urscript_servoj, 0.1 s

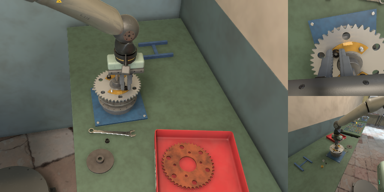R joints 12 36 14 92 -11 54 101, 601 -15 124, 0 0 -100, -100 8 0, 11. Torso joints 536. Camera 487 -669 777, 18 66 -73, 97 -22 4
servoj([0.2036, 0.6314, 0.2520, 1.5999, -0.1860, 0.9338, 1.7602])
rq_move(230)
set_torso([0.536])

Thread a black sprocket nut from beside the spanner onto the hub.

servoj([0.1402, 0.6262, 0.1628, 1.6006, -0.1213, 0.9252, 2.1839])
rq_move(254)
